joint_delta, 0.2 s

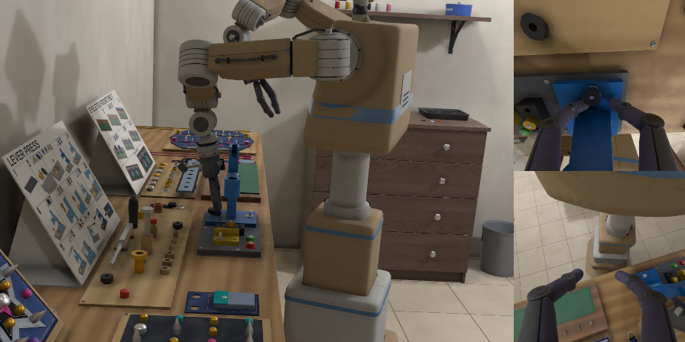R joints 119 2 -111 93 -70 58 90, 254 -81 280, -51 -2 -86, -1 100 -1, 47, tips 0 -33 146, 0 32 146. L joints 86 14 -117 90 -61 7 -83, 324 141 39, -19 -7 -98, 35 -94 0, 30, tips 0 23 146, 0 -23 147. Torso joints 601. Base. Camera -293 1686 562, 31 -92 -24, -94 -33 5

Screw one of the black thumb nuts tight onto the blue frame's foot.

R498498496496501500497501t500500500i500500500 L505496485421503545434499t500499500i500500499 T502 B500500500
